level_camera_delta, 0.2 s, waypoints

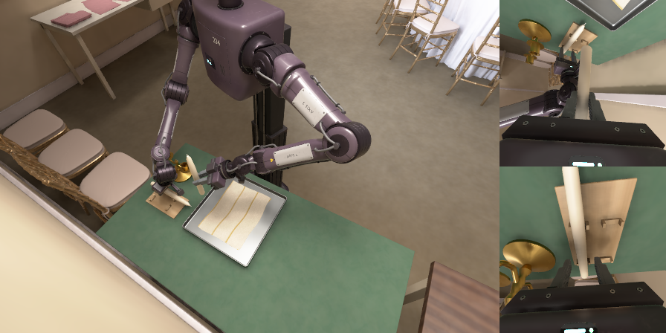R -441 968 612, -36 91 22, -52 0 -85, 44. L -234 773 525, -89 46 4, -4 0 -100, 21. Base. Camera 1026, -4 80 60, 100 5 0

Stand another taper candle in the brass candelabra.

R500522499500500501500 L500500500500500500479 B500500500
